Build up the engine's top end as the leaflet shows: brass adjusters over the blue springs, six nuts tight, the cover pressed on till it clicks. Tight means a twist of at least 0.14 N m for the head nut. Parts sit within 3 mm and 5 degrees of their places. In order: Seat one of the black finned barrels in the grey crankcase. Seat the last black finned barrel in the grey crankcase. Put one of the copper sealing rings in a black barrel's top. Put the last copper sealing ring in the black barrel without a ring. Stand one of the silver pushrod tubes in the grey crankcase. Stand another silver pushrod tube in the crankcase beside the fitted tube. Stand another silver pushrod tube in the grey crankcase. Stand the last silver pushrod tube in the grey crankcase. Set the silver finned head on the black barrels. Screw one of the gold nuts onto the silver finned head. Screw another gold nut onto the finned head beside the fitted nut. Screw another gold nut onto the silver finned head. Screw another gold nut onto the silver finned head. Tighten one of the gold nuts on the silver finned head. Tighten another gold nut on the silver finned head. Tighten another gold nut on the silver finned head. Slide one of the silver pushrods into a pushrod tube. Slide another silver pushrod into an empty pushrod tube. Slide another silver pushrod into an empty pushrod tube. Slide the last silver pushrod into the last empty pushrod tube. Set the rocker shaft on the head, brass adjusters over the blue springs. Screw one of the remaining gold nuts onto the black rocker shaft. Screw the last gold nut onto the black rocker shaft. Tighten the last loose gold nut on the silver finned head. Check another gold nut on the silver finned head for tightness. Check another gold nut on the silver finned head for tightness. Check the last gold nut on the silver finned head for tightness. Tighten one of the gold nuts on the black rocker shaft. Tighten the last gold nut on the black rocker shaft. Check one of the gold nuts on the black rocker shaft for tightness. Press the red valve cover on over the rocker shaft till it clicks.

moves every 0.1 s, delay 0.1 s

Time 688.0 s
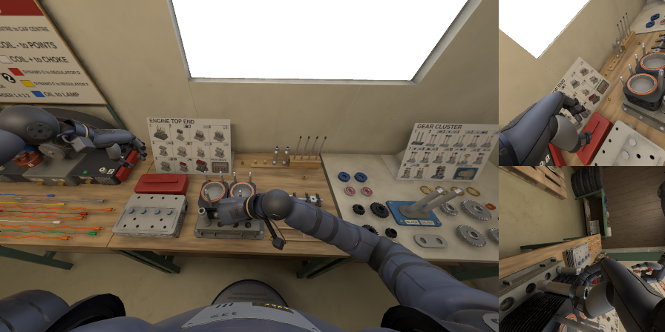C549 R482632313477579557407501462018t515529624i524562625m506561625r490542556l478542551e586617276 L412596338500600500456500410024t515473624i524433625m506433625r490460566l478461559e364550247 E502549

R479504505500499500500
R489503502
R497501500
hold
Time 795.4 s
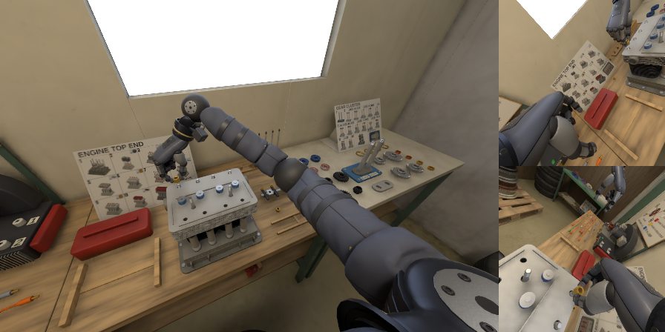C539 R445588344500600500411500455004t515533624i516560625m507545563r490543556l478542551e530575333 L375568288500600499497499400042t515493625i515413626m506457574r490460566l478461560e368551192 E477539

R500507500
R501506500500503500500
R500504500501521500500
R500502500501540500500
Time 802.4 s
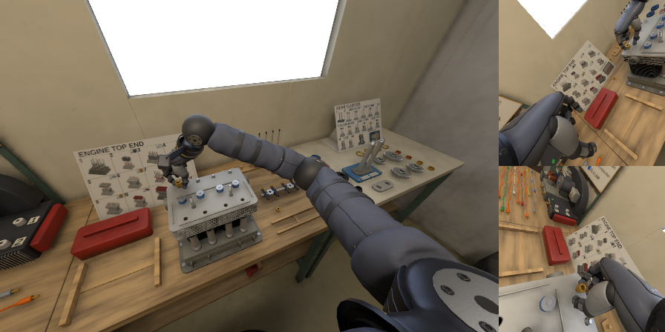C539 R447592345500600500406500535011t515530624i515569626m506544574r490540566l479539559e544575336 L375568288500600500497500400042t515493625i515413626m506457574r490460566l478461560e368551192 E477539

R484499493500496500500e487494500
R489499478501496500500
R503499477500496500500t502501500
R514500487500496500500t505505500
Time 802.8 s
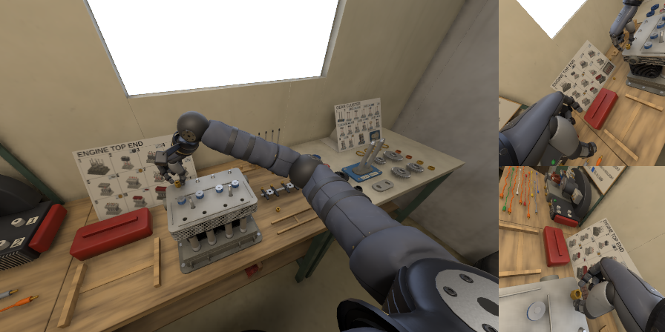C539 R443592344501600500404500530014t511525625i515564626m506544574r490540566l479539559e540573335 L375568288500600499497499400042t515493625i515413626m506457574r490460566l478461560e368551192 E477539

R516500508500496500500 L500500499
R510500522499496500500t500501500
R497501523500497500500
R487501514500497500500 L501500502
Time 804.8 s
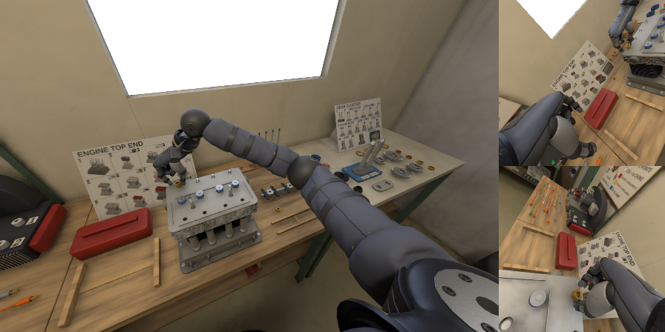C539 R443592343501600500400501507014t510525625i515564626m506544574r490540566l479539559e540574335 L375568288500600499497499400042t515493625i515413626m506457574r490460566l478461560e368551192 E477539

R514500512500496500500 L500500499
R504501524499496500500t501501500 L500500500
R491501521500496500500
R484501508500497500500t499499500 L500500502
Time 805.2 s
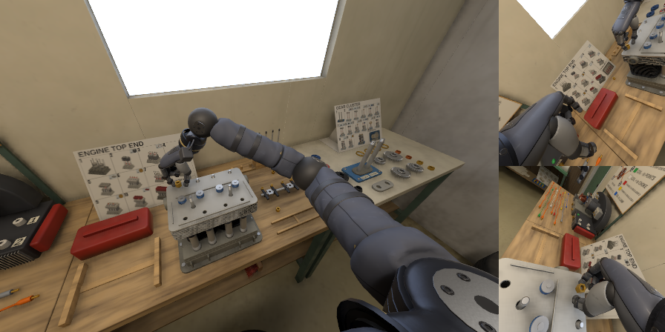C539 R447592346500600500400500500011t516530624i515569626m506544574r490540566l479539559e542575336 L375567288500600500497500400042t515493625i515413626m506457574r490460566l478461560e368551192 E477539

R488500488500497500500
R498499476501496500500
R511499480500496500500t503501500e512502501
R518499493500496500500t506505500e517501502
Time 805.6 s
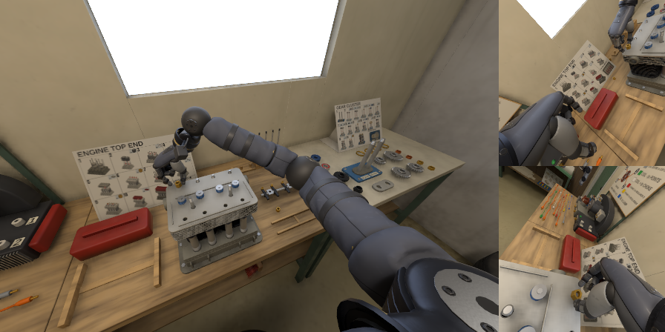C539 R443592343501600500400501495014t510525625i515564626m506544574r490540566l479539559e539574334 L375568288500600499497499400042t515493625i515413626m506457574r490460566l478461560e368551192 E477539

R512500513500496500500e509499501 L500500499
R501501524499496500500t500501500e497497500
R489501520500497500500
R484501506500497499500 L500501502
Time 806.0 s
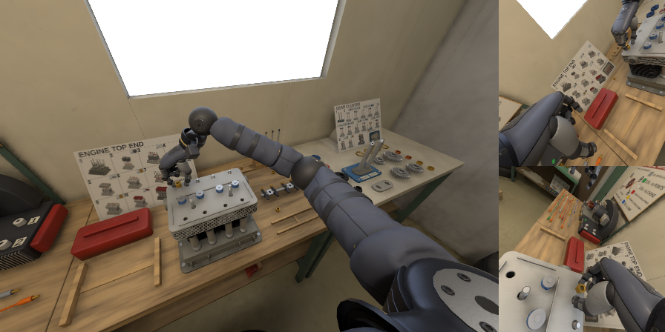C539 R447592346500600500401500488011t516530625i515568626m506544574r490540566l479539559e541574336 L375568288500600500497500400042t515493625i515413626m506457574r490460566l478461560e368551192 E477539

R489500486500496500500
R500499475500496500500
R513500482500496500500
R518500496500496500500t506505499 L501499499
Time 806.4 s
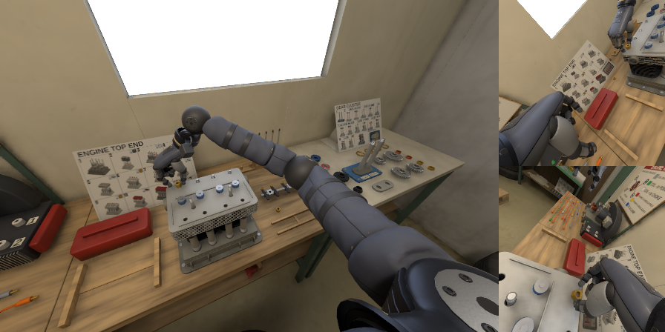C539 R443593343501600500401501483014t510525625i515564626m506544574r490540566l479539559e538574334 L375568288500600499497499400042t515493625i515413626m506457574r490460566l478461560e368551192 E477539

R510500514500496500500 L500500499
R498500524500496500500t500501500
R487500519500497500500t499500500
R483501504500497500500 L500500502
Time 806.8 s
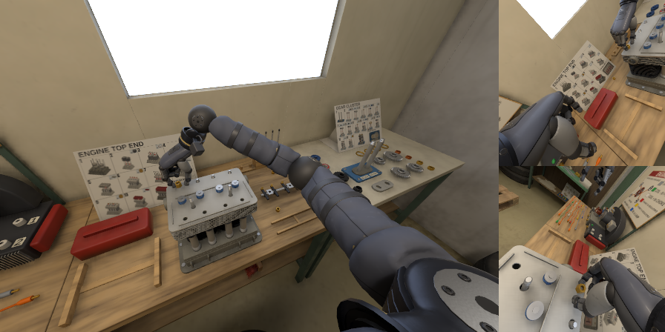C539 R446593346500600500403500477011t516530624i515569626m506544574r490540566l479539559e539574335 L375568288500600500497500400042t515493625i515413626m506457574r490460566l478461560e368551192 E477539

R491500485500496500500
R504499476500496500500
R515499483500496500500t503501500
R518499497500496501500t506504500
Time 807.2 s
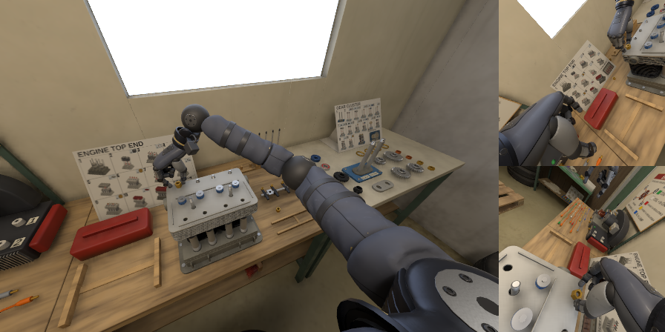C539 R444593343501600500404501472013t510526625i515564626m506544574r490540566l479539559e536574334 L375568288500600499497499400042t515493625i515413626m506457574r490460566l478461560e368551192 E477539

R508500515500496500500t502502500
R495501524500496500500
R485501517500497500500
R483501502500497499500
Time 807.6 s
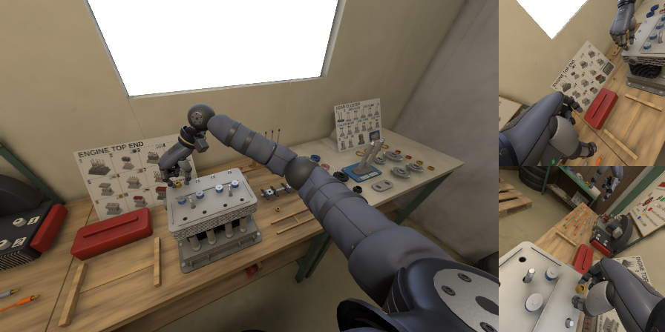C539 R446593346500600500406500465011t516529625i515568626m506544574r490540566l479539559e537574335 L375568289500600500497500400042t515493625i515413626m506457574r490460566l478461560e368551192 E477539

R493499484500496500500e495497500
R507499476501496500500t499500500
R517500485500496500500t503502500
R518500500500496500500
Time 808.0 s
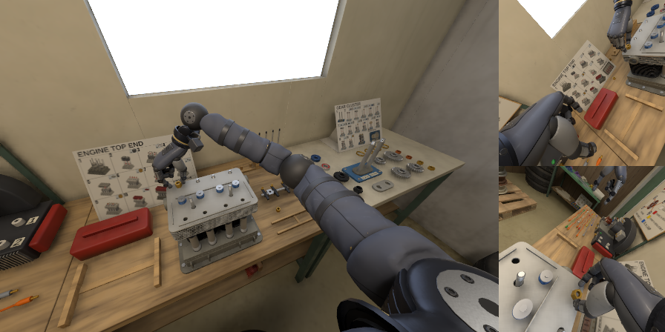C539 R444593342501600501408501460014t511525625i515564626m506544574r490540566l479539559e535573334 L375568288500600499497499400042t515493625i515413626m506457574r490460566l478461560e368551192 E477539

R506500517500496500500
R493500523499496500500
R490500512
R495501496t500496500i499498499
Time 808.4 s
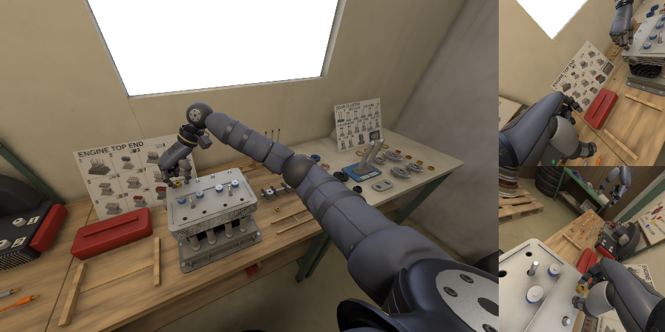C539 R446592346500600500411500454012t515529625i516569627m506544574r490540566l479539559e534572335 L375567289500600500497500400042t515493625i515413626m506457574r490460566l478461560e368551193 E477539

R500501491
hold
R500499499
R499500500i500501500
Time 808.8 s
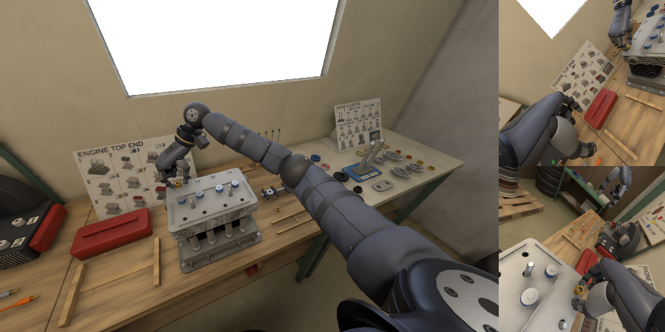C539 R445593345500600500411500454014t515526625i515567626m506544574r490540566l479539559e534572334 L375567288500600499497499400042t515493625i515413626m506457574r490460566l478461560e367551192 E477539

hold
hold
hold
R502488500500501500500
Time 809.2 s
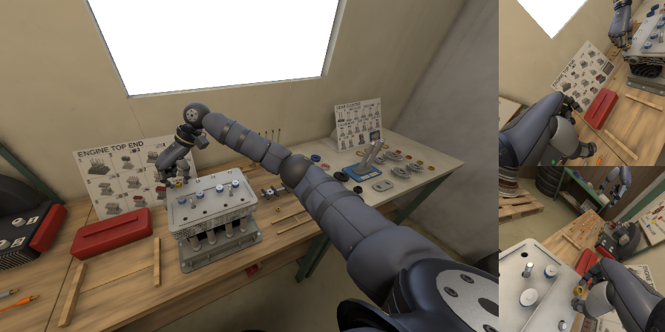C539 R445593344501600500411500454015t515526625i515567626m506544574r490540566l479539559e534572334 L375568288500600499497499400042t515493625i515413626m506457574r490460566l478461560e368551192 E477539

R507477501500502500500
R523473505501506500500
R539475509500510500500
R549477511500512501500
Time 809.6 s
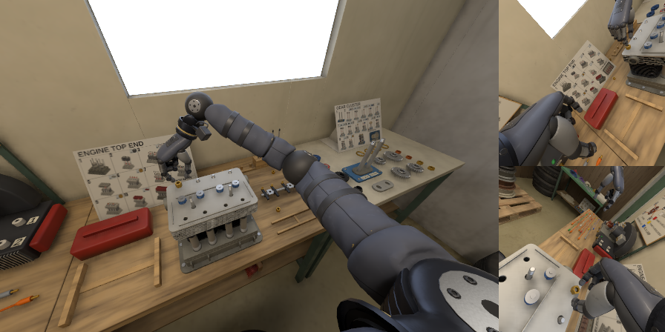C539 R450585345501600501409501458015t515526625i515567626m506544574r490540566l479539559e538569336 L375568288500600499497499400042t515493625i515413626m506457574r490460566l478461560e368551192 E477539

R552480511500513500500i500501500e548494503
R552484511499513500500
R552487511499513500500t500499500
R553492511500513500500
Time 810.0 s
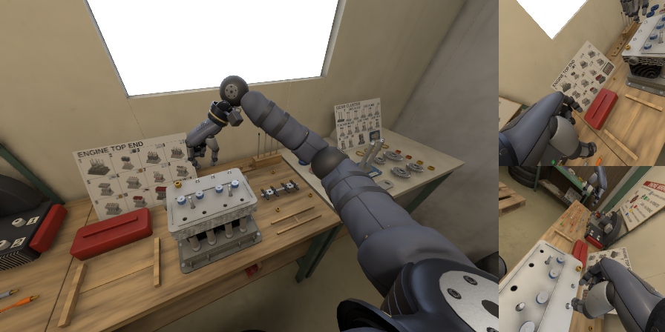C539 R471576350500600501403500476015t515526625i515568626m506544574r490540566l479539559e558568337 L375568288500600499497499400042t515493625i515413626m506457574r490460566l478461560e368551192 E477539

R554496512500513499500
R554503512499514499500
R552511512499514500500i500501500
R547523510500512500500
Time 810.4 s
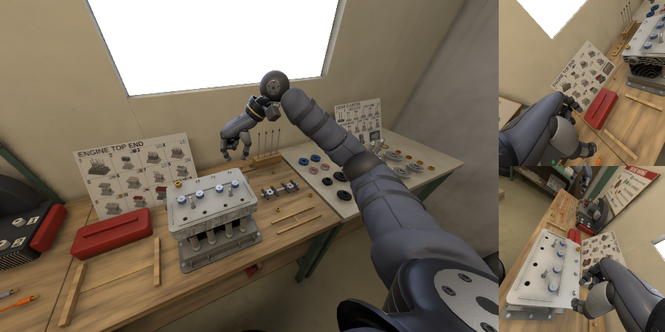C539 R494575355500600500400500497016t515525625i515568626m506544574r490540566l479539559e579569332 L375568288500600499497499400042t515493625i515413626m506457574r490460566l478461560e368551192 E477539

R541533509500511500500
R533541507500510499500e537509475
R526547506500508499500t500499500e532506476
R522551505500507500500
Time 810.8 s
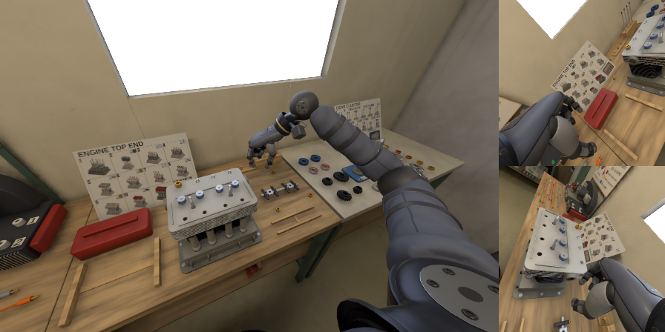C539 R512588359500600500401500514016t515525625i515569626m506544574r490540566l479539559e597573322 L375568288500600499497499400042t515493625i515413626m506457574r490460566l478461560e368551192 E477539

R521551505500507500500
R521551504500507500500
R521551504500507500500i499501500
R522551505501507500500
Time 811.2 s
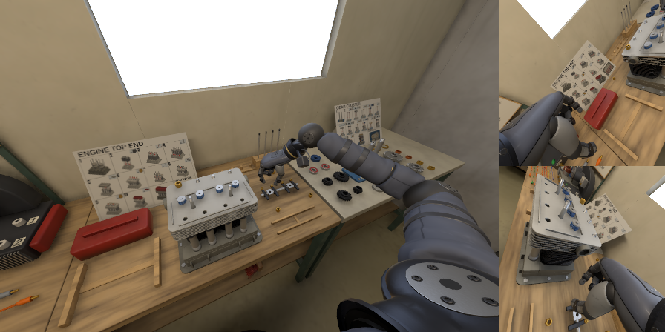C539 R521610361500600500403500525017t515524625i515569626m506544574r490540566l479539559e608576312 L375568288500600499497499400042t515493625i515413626m506457574r490460566l478461560e368551192 E477539

R521550505501507500500i500501500
R519547504500506500500
R516542503500505500500
R510534502500503500500
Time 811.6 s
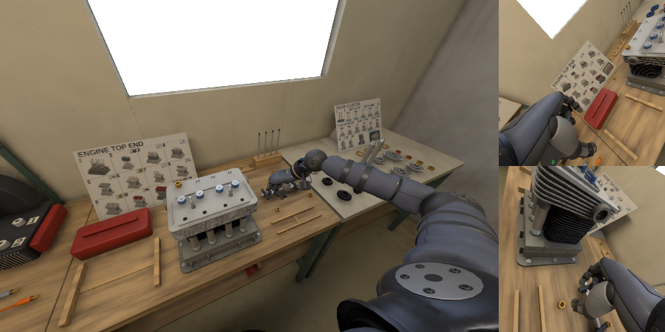C539 R530632363500600500406500534018t515524625i515570626m506544574r490540566l479539559e613578305 L375568288500600499497499400042t515493625i515413626m506457574r490460566l478461560e368551192 E477539

R504525501
R501513500
hold
R500500500
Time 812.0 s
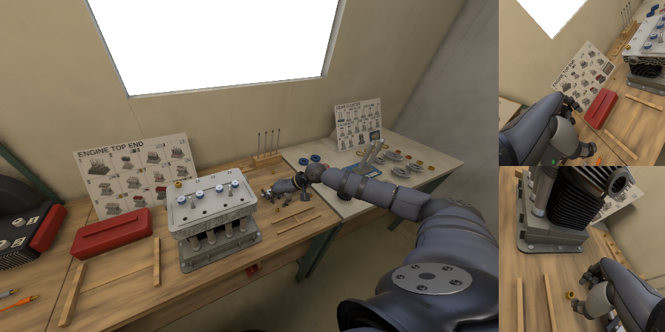C539 R533643364500600500407500536018t515524625i515570626m506544574r490540566l479539559e613581304 L375568288500600499497499400042t515493625i515413626m506457574r490460566l478461560e368551192 E477539

hold
R500500500500501500500
hold
hold
R500505499500506500500
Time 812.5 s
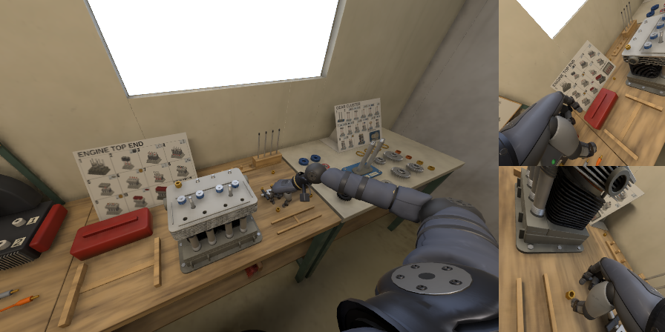C539 R533643364500600500407500537018t515524625i515570626m506544574r490540566l479539559e613581304 L375568288500600499497499400042t515493625i515413626m506457574r490460566l478461560e368551192 E477539

R500510500500512500500
R500513500500512500500
R501514500501510500500
R500514499500506500500
